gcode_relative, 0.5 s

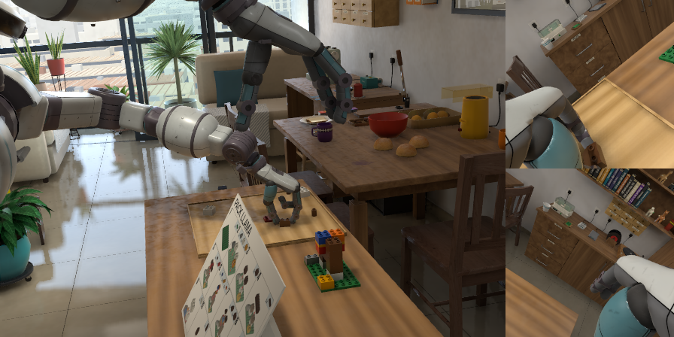R 602 -348 501, 0 0 -100, 100 0 0, 119, tips 21 -14 152, 30 130 154, 6 130 155. L 759 370 30, 0 -1 -100, -98 19 0, 13, tips 21 -34 153, 23 -80 155, 9 -54 90. Base. Camera 391 -1149 684, 17 94 -30, 98 -21 -7

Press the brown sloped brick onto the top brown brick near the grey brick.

T2 G91 G1 X1.3 Y-7.8 Z19.2 A0.0 B0.0 C0.3 S0.0
T2 M100 (thumb) 0.3 -2.0 -0.7
T2 M100 (index) 0.6 2.1 -0.7
T2 M100 (middle) 0.1 -0.5 -5.0
